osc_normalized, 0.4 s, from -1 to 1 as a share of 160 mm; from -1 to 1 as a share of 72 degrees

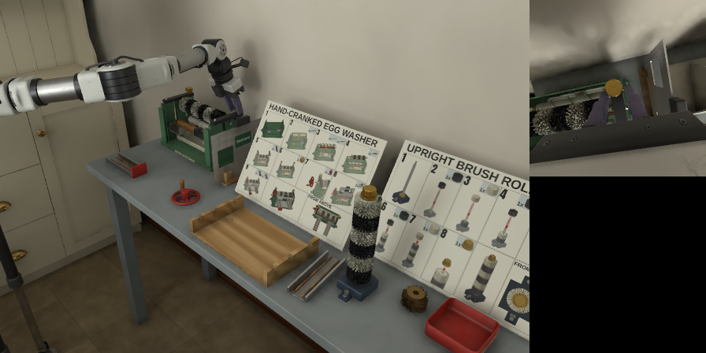R 937 139 972, 31 14 -94, 44 -90 1, 32. Base. Camera 572 -1267 1529, 28 83 -49, 95 -32 0

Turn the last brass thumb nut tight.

[0.060, 0.093, 0.000, 0.000, 0.000, 0.000, 0.43, 0.000, 0.000, 0.000]
